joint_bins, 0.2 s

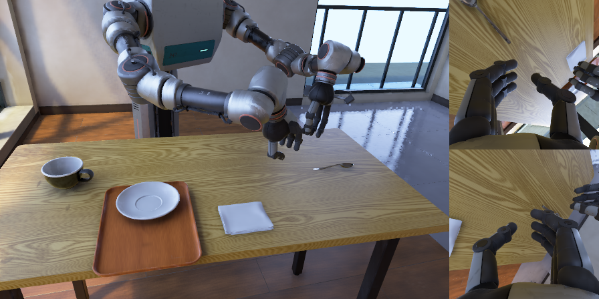R joints 71 27 -62 47 -84 85 102, 708 -173 878, -2 52 -85, -3 85 52, 24, tips 0 -22 145, 23 20 147, 0 20 146, -23 20 146. L joints 64 5 -40 54 -122 91 -48, 691 -8 878, 7 -40 -91, 16 -90 41, 23, tips 0 21 145, 23 -20 147, 0 -20 146, -23 -20 146. Torso joints 624. Base. Camera 1106 -868 1286, -59 66 -47, 73 68 4

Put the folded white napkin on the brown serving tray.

128 128 128 128 128 128 128 48 128 128 128 128 128 128 128 128 128 128 128 128 128 128 128 128 128 128 128 48 128 128 128 128 128 128 128 128 128 128 128 128 128 129 129 129
